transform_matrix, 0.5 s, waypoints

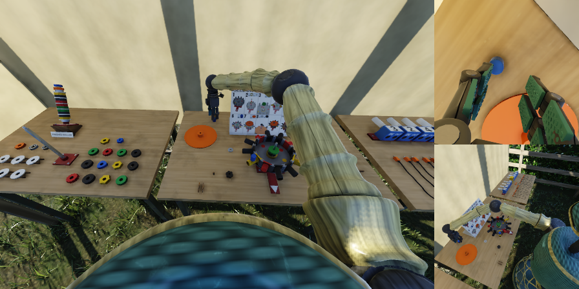R 966 -33 874, -2 0 -100, -95 -31 2, 48. Base. Head -4 48. Camera 130 -5 1493, 67 -4 -74, -6 -100 0
matrix: 0.313 -0.950 -0.019 0.966 -0.950 -0.313 0.003 -0.033 -0.009 0.017 -1.000 0.874; gripper: 0.048
base: 0.000 0.000 0.000
head: -0.064 0.838

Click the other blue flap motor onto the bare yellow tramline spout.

matrix: 0.313 -0.950 -0.002 0.994 -0.950 -0.313 0.001 -0.037 -0.002 0.002 -1.000 0.863
